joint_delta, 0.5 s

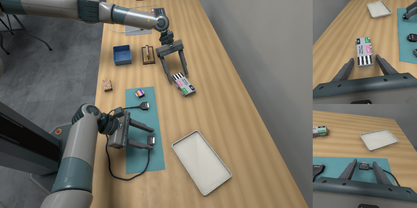R joints 71 48 -106 128 -165 88 -71, 598 -271 34, 69 -20 -69, -28 -96 0, 62. L joints 67 14 -69 43 -78 59 -65, 820 24 28, 15 -66 -74, -98 -20 -2, 86. Torso joints 711. Camera 578 -502 650, 12 53 -84, 97 -26 -2

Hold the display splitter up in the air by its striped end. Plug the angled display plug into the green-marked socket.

R526492460488504484523500 L496490501483500496489500
